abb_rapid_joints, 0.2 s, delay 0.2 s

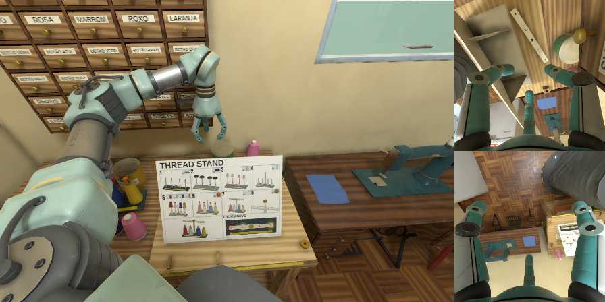R joints 154 56 -113 103 -111 150 76, 336 -338 1405, 0 0 -100, 0 100 0, 142, tips 0 -82 147, 71 41 147, -71 41 147. L joints 94 59 -84 87 -132 125 37, 512 413 1147, -1 0 -100, 61 79 0, 58, tips 0 37 147, 32 -19 147, -32 -18 146. Torso joints 491. Base. Camera 96 48 1536, 63 43 -65, 57 -82 0
T_ROB_R: MoveAbsJ [154.4,56.4,-113.2,102.7,-110.8,149.8,76.1], vmax, fine, tool0;
T_ROB_R: g_MoveTo 142.1;
T_ROB_R: Set_thumb [0.0,-81.8,146.7];
T_ROB_R: Set_index [70.7,40.8,146.7];
T_ROB_R: Set_middle [-70.7,40.8,146.7];
T_ROB_L: MoveAbsJ [94.5,58.9,-83.9,86.6,-132.0,124.8,36.6], vmax, fine, tool0;
T_ROB_L: g_MoveTo 57.6;
T_ROB_L: Set_thumb [0.0,36.8,146.8];
T_ROB_L: Set_index [32.1,-18.7,146.9];
T_ROB_L: Set_middle [-31.6,-18.2,146.4];
Set_torso [491.2];
Set_base [0.0,0.0,0.0];

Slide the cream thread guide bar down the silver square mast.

T_ROB_L: MoveAbsJ [91.2,58.8,-82.0,86.6,-132.5,122.8,43.8], vmax, fine, tool0;
T_ROB_L: g_MoveTo 57.5;
T_ROB_L: Set_thumb [0.0,36.9,146.8];
T_ROB_L: Set_index [32.2,-18.7,146.9];
T_ROB_L: Set_middle [-31.7,-18.3,146.3];
